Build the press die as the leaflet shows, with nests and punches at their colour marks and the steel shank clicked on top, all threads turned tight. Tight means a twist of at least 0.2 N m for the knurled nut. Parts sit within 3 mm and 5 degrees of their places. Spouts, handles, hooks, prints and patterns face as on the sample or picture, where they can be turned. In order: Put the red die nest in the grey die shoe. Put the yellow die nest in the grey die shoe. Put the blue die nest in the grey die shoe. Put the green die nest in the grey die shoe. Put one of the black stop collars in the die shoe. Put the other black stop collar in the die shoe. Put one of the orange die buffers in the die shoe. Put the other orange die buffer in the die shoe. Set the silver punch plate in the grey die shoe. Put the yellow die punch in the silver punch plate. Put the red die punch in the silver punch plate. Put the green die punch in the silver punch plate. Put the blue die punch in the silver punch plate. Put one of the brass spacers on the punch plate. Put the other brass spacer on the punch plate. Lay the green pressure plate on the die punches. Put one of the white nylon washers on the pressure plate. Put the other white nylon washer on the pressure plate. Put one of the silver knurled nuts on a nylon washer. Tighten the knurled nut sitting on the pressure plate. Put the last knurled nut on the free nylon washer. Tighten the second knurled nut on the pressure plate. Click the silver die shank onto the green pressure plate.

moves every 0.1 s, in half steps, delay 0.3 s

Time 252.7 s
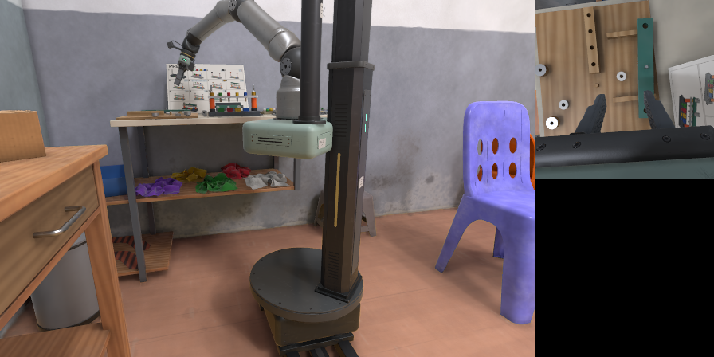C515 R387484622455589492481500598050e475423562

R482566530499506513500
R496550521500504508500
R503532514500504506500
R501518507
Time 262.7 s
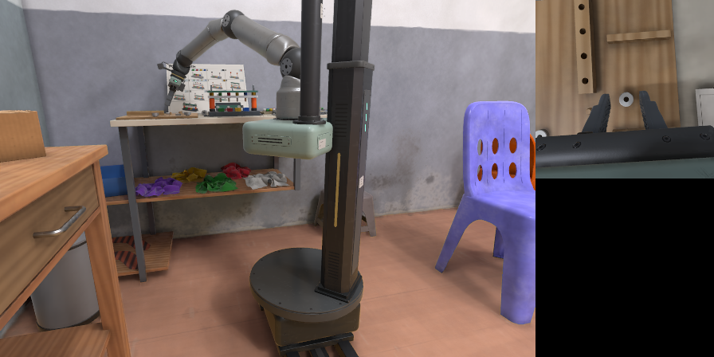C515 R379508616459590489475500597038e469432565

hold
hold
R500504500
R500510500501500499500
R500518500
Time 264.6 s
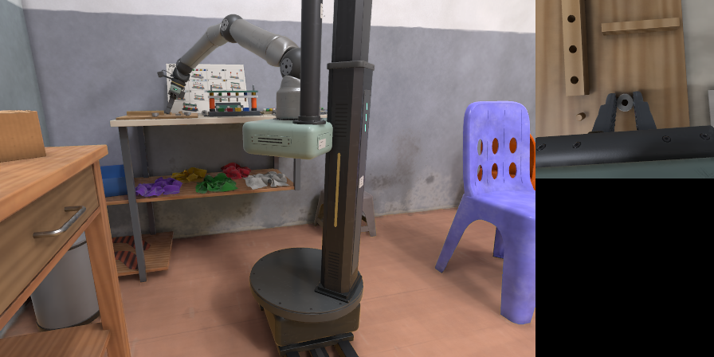C515 R379515616459591490476500597022e468434566

R527452495
R548444491
R565440485
R578440484499500499500
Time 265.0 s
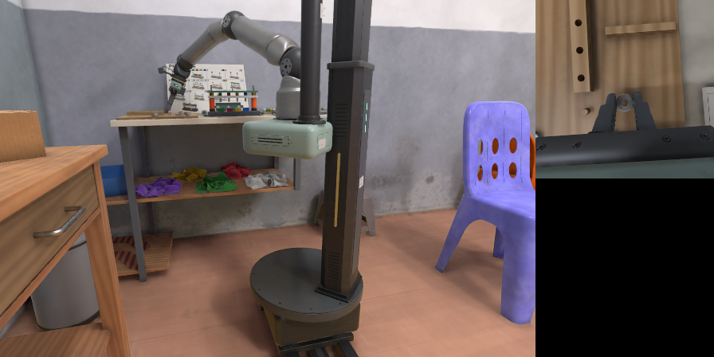C515 R382508616459591490476500597022e472429565

R579444482
R582446482
R583448483
R585450482
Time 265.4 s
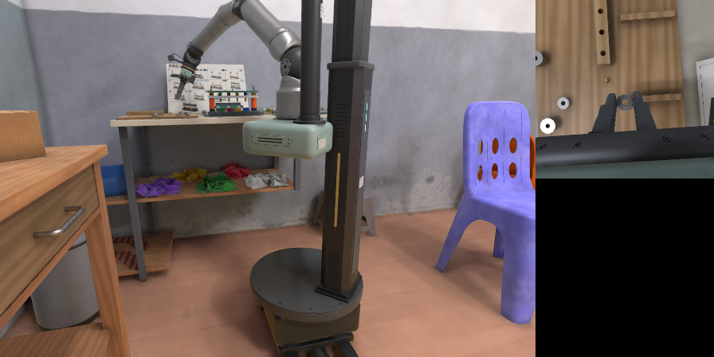C515 R398495612459591490476500597022e485412559

R585452482
R585454482
R582460482
R571476485
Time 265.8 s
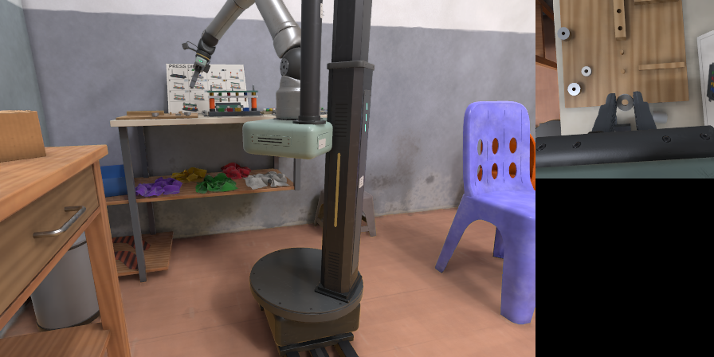C515 R417483608459591490476500597022e498399551

R558494489
R534510494
R511514497
R500512500500502500500
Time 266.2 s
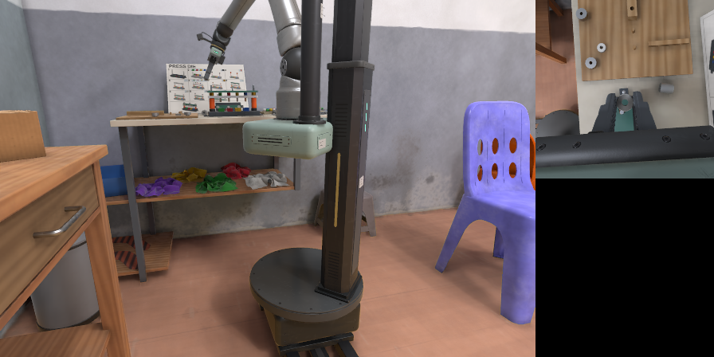C515 R433478605459591490476500597022e507392543

R500504500
R500500500500500500500
hold
hold
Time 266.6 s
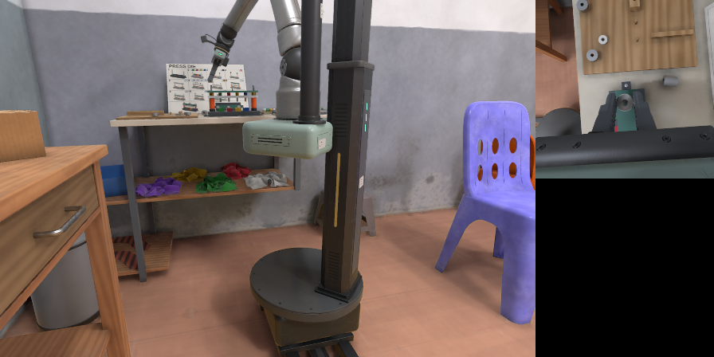C515 R435480604459591490477500597022e508392542

R500506500e507502507
R501514501
R501516501
R499516499
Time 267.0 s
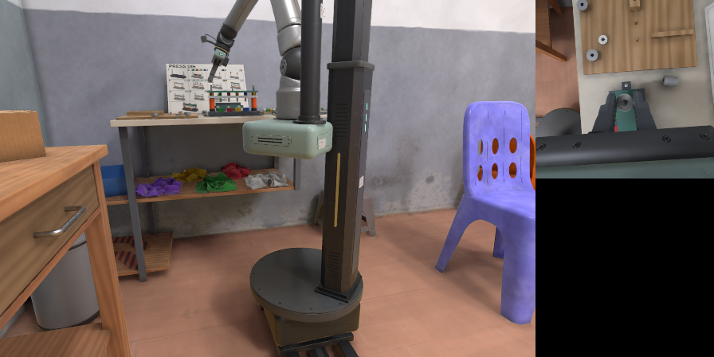C515 R435480604459591490476500597022e508392543

R500522500
R500526500
R500524500
R500520500
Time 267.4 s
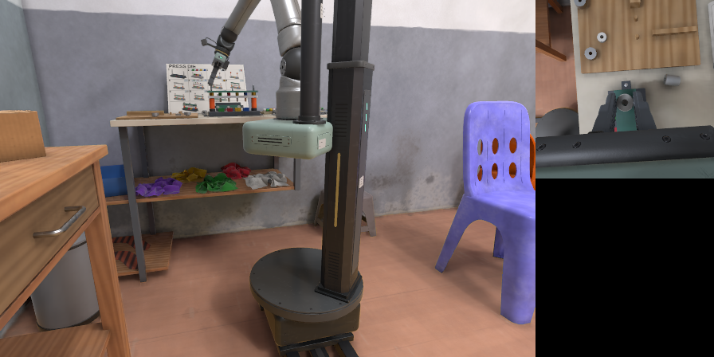C515 R435485604459591490476500597022e508393545

R500512500
hold
hold
R500500500500500500513
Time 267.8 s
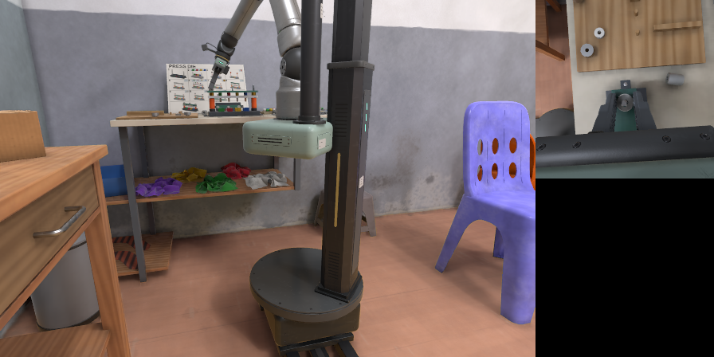C515 R435489604459591490476500597022e508394546

hold
hold
hold
R500494500
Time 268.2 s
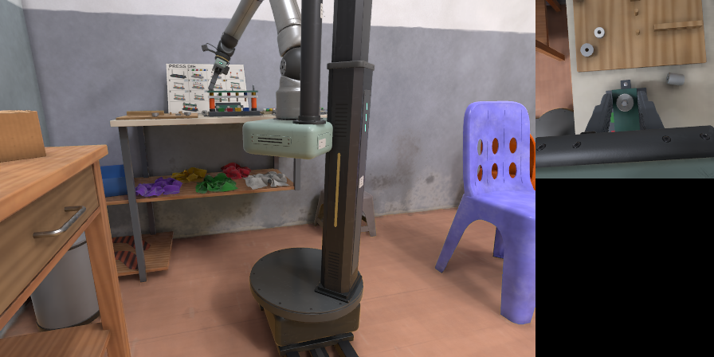C515 R435489604459591490476500597035e508394546

R500484500
R490478493501500496500
R470478482503500491500
R449492469504500484500
R434514458504500479500
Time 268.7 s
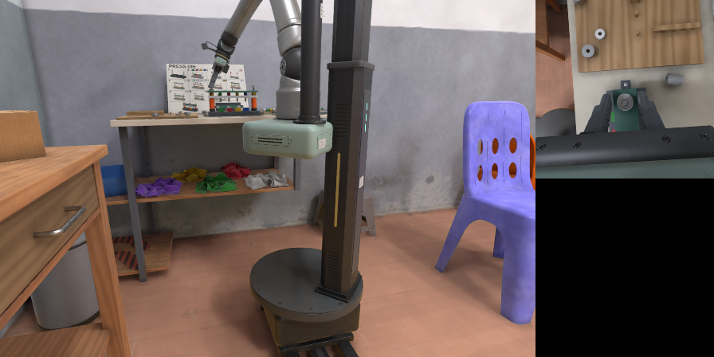C515 R434486604460591490476500597035e507393545

R422534451507500476504
R422546451507500476500
R424552451507500476500
R432560456507500476500
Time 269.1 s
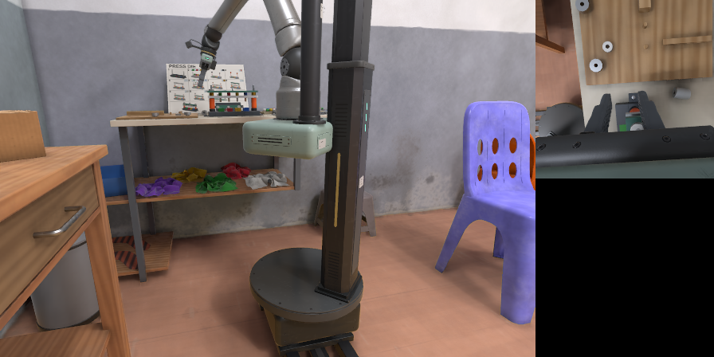C515 R420488595474596494476500597039e496395543

R443566464505498477500
R462566476504498482500
R480554486504500487500
R493536493504500493500
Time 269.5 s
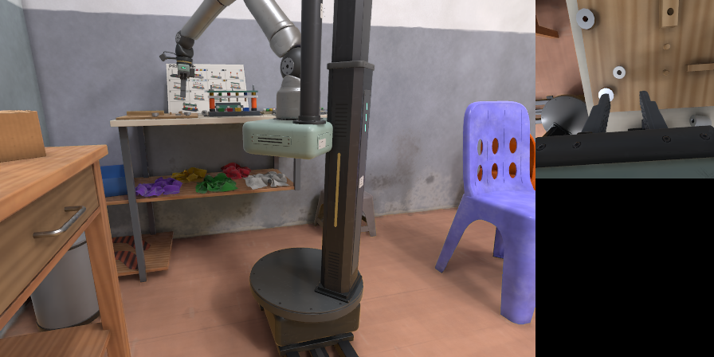C515 R405502585493600498476500597039e478404542

R499520499501500496500
hold
hold
hold
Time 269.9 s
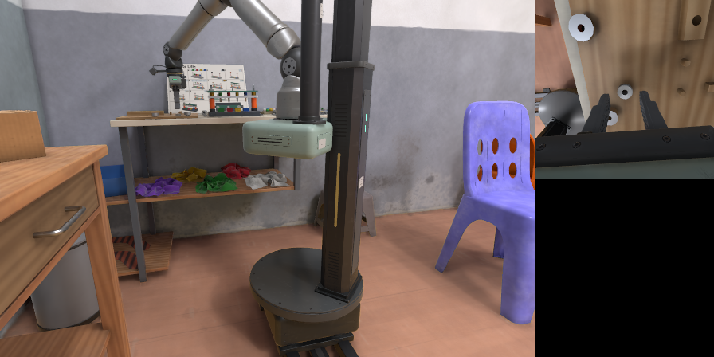C515 R402510583500600500476500597039e470410542

R500506500
R500512500
R500518500e500506511
R500524500
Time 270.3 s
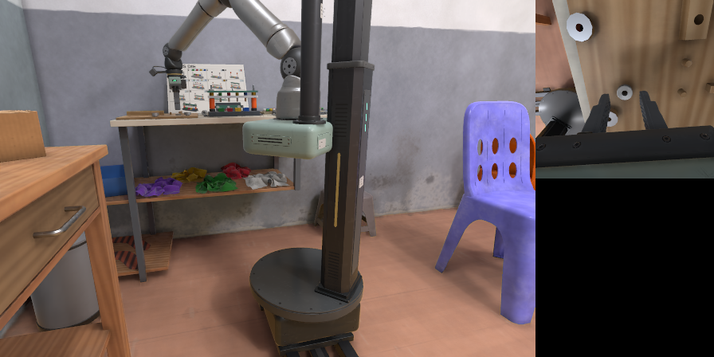C515 R402511584500600500476500597039e470410542

R500522500
R500514500
hold
hold
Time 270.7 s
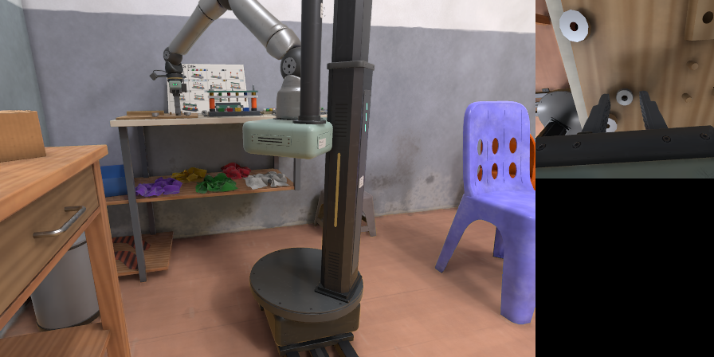C515 R402516583500600500476500597039e469412544

R500500500500500500461
hold
hold
hold
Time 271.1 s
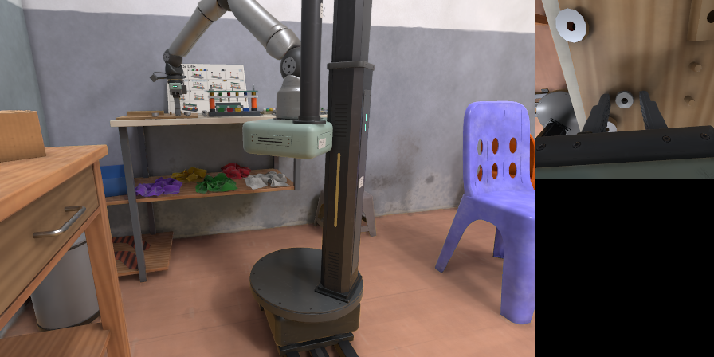C515 R402516584500600500476500597024e469412544

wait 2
R500490500
R500476500
R503456500
R504438501
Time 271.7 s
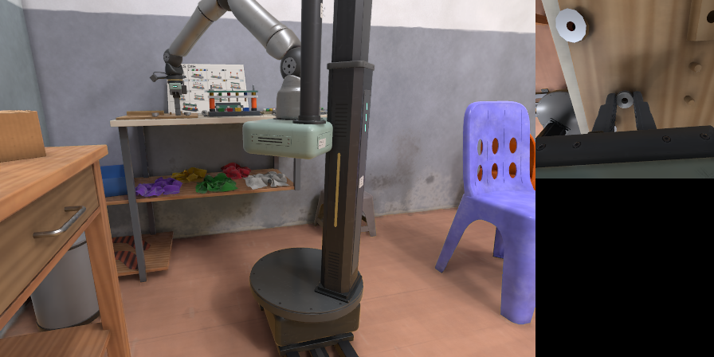C515 R402515584500600500476500597022e469412544

R513418507
R526408511
R543410516
R557420522
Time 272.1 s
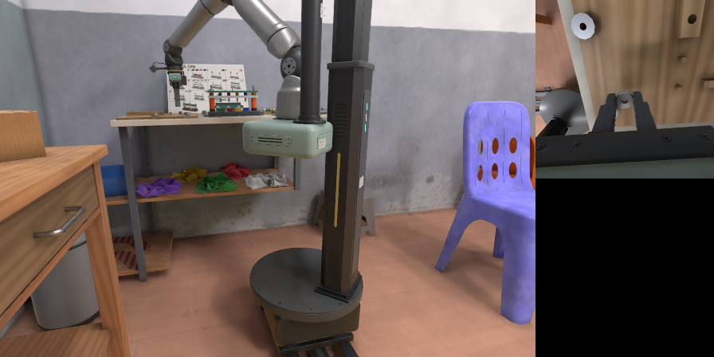C515 R403502584500600500476500597022e474406541

R572436529
R584452534
R592468537
R595480540500502500500
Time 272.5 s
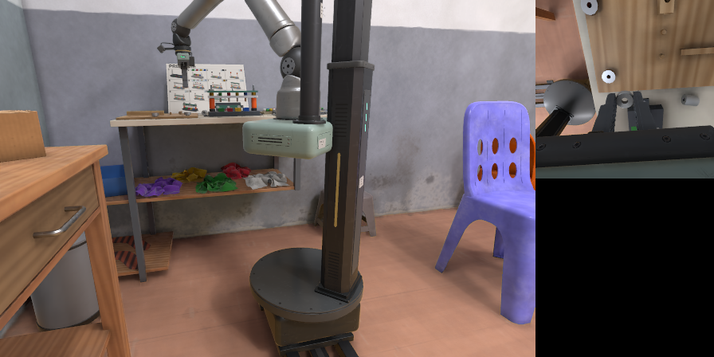C515 R416484589500600500476500597022e485398538

R597486538
R597488538
R598488540
R598490540e542488500
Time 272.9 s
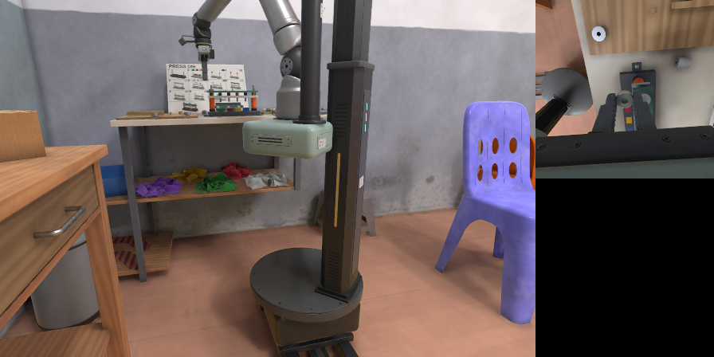C515 R437479597499600500476500597022e497392535

R597490538e541490501
R597492538
R595496540
R594502538
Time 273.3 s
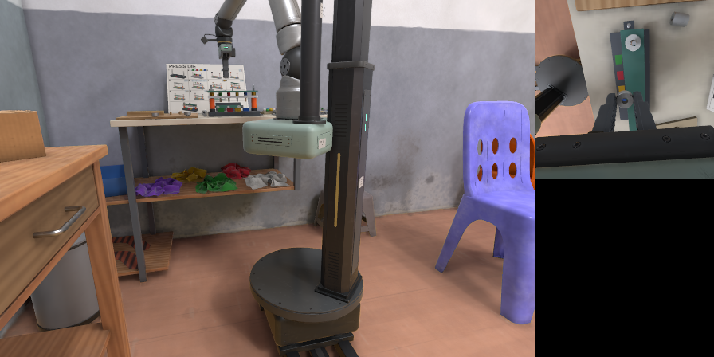C515 R459476606500600500476500597022e506389534

R580512533
R560520525
R534524514
R513522504
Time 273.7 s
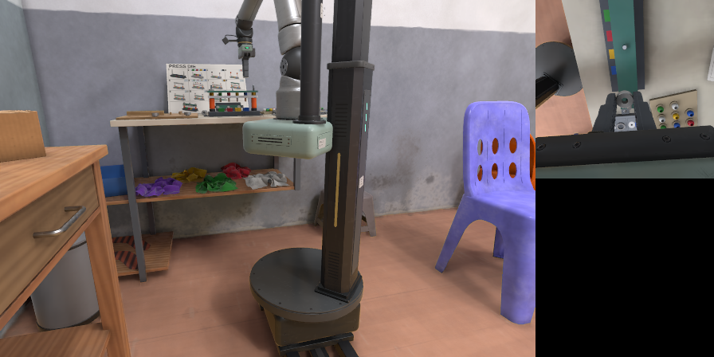C515 R479477614499600500476500597022e511388535

R501514501
R500504500
hold
hold
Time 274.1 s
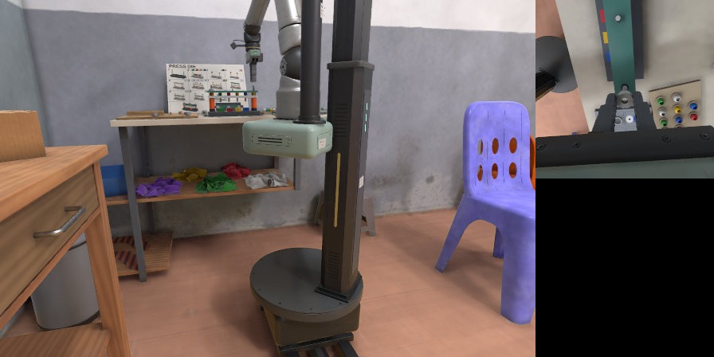C515 R484481616500600500476500597022e512389537

R500506500
R500514500
R500516500
R500516500
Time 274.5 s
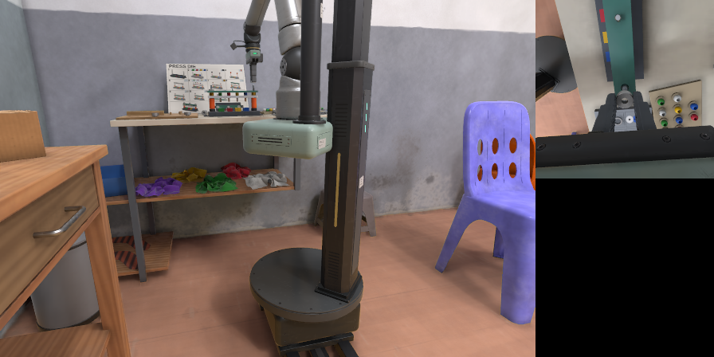C515 R484482616500600500476500597022e512389537

R500520500
R500526500
R500526500
R500520500
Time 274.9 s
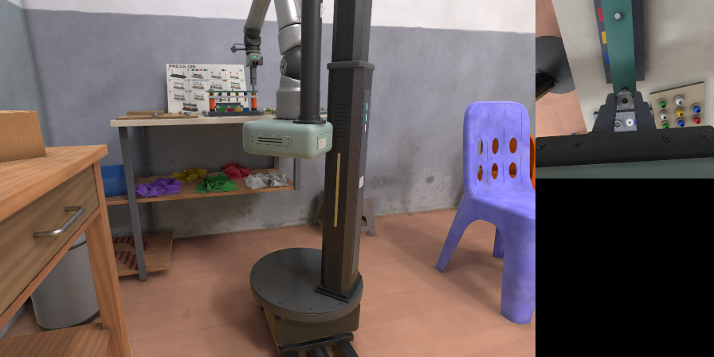C515 R484486616500600500476500597022e511389539

R500510500
hold
R500500500
hold
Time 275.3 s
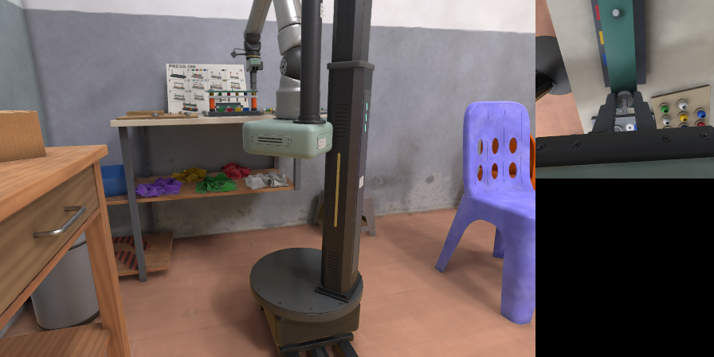C515 R484490616500600500476500597022e511390540

R500500500500500500512
hold
hold
R500490500
R499480499500498500500
